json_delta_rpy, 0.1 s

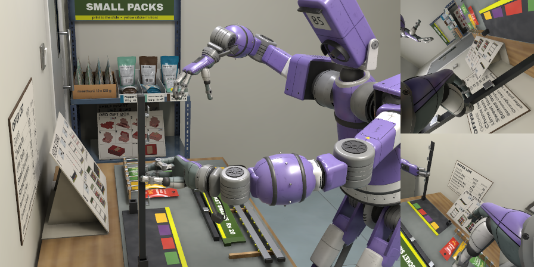R 442 -316 350, 11 12 -99, 99 4 12, 96, tips 15 -12 123, 21 106 124, 4 106 125, -13 107 122. L 771 98 280, 96 -28 1, 28 96 -1, 11, tips 15 -35 124, 23 -61 126, 6 -61 125, -10 -43 56. Base. Camera 1155 1153 757, -43 -85 -31, -90 44 2

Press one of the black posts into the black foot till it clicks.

{"left": {"position": {"x": 0.2, "y": -0.2, "z": -2.2}, "grip": 0.00}}
